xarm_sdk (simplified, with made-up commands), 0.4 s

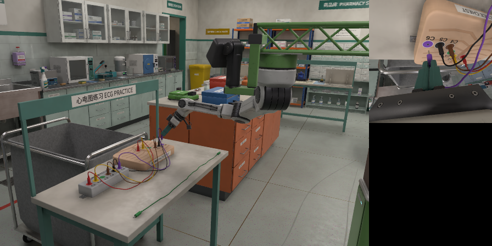R 955 -365 114, 61 21 -77, -30 95 2, 5. Base. Camera 245 1114 625, 35 -90 -26, -93 -37 1
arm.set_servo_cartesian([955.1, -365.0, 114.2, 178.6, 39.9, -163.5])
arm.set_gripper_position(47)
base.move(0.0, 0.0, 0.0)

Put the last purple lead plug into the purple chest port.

arm.set_servo_cartesian([954.3, -364.9, 103.7, 178.7, 39.7, -163.5])
arm.set_gripper_position(0)
base.move(0.0, -0.1, 0.0)
